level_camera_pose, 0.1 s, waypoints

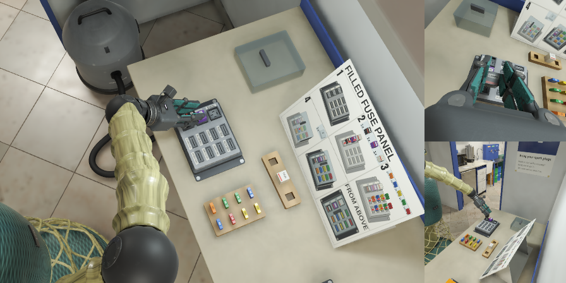R -26 1169 511, 70 65 29, 39 0 -92, 27. Camera 1297, 2 94 34, 100 -2 0
R494792378570565529539500408027

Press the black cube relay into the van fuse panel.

R491797379570565530539500408001
